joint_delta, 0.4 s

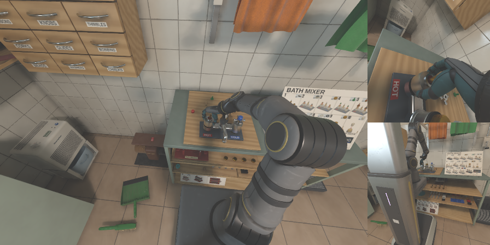R joints 22 17 21 110 40 39 -83, 489 74 861, 0 0 -100, 61 79 0, 45, tips 12 9 105, 18 67 105, 3 67 105. Torso joints 439. Base. Camera 16 166 1406, 63 6 -77, 9 -100 0

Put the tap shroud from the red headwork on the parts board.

R491432486426450619600486t501511499i499492499m500497500 B500500500
